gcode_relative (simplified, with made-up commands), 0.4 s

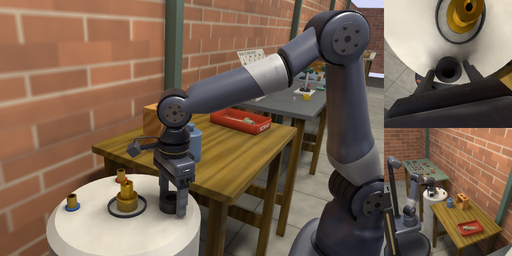R 416 264 17, 0 -1 -100, 91 -42 1, 73. Base. Camera 76 725 402, 51 -79 -34, -83 -55 5

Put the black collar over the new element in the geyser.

G91 G1 X1.2 Y-0.3 Z0.4 A0.1 B0.1 C0.1 S28.9
